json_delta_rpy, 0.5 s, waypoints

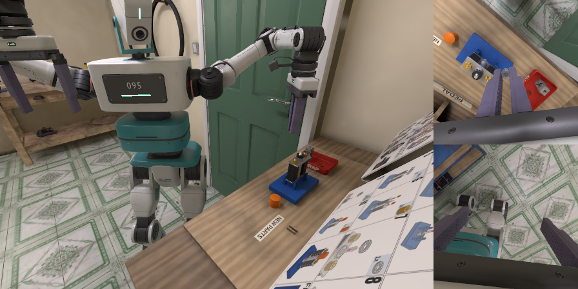R 304 -165 1158, 0 0 -100, 0 -100 0, 128. L 180 519 1043, 0 0 -100, -100 -1 0, 13. Camera 784 307 1309, -88 -6 -48, -5 100 -2

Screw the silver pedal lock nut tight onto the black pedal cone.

{"right": {"position": {"x": 0.2, "y": -0.1, "z": 0.0}}, "left": {"position": {"x": 61.8, "y": 12.4, "z": 2.0}, "rotation": {"roll": -0.2, "pitch": 0.0, "yaw": 52.9}, "grip": 0.00}}
